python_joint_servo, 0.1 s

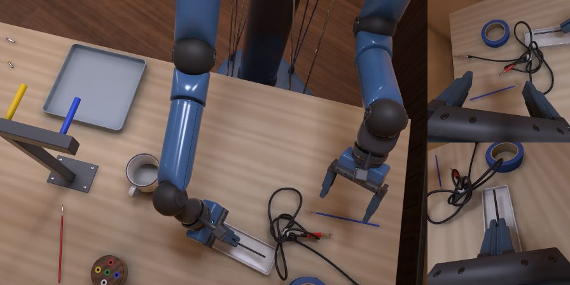R joints 10 29 55 43 -74 99, 666 -166 49, 31 62 -72, 89 -46 0, 3. L joints -13 10 107 1 -79 150, 599 89 154, 59 -16 -79, -59 -76 -28, 94. Torso joints 711. Base. Camera 765 -217 1004, -35 1 -94, 1 100 0
right.servo_j([0.169, 0.515, 0.963, 0.757, -1.294, 1.732])
right.gripper.move(0.003)
left.servo_j([-0.228, 0.169, 1.863, 0.025, -1.376, 2.624])
left.gripper.move(0.094)
torso.move(0.711)
base.move(0.000, 0.000, 0.000)

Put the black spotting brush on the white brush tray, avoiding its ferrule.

right.servo_j([0.159, 0.529, 0.900, 0.766, -1.248, 1.703])
right.gripper.move(0.000)
left.servo_j([-0.229, 0.168, 1.863, 0.025, -1.377, 2.624])
